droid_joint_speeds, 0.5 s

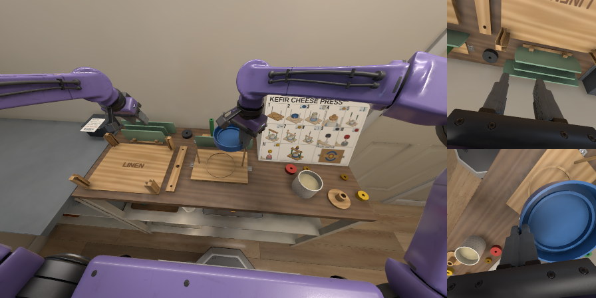R joints 135 18 60 96 -21 -92 128, 462 -38 230, 0 -1 -100, 64 77 -1, 4. L joints 166 40 5 105 -39 -51 33, 554 370 224, 42 0 -91, 0 100 0, 40. Torso joints 753. Base. Camera 126 6 603, 63 5 -78, 8 -100 0

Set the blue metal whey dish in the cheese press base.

[-0.29, -0.30, -0.18, -0.01, -0.35, 0.54, 0.23, 1.00, 0.00, 0.00, 0.00, 0.00, 0.00, 0.00, 0.00, 0.57, 0.000, 0.000, 0.000, 0.000]
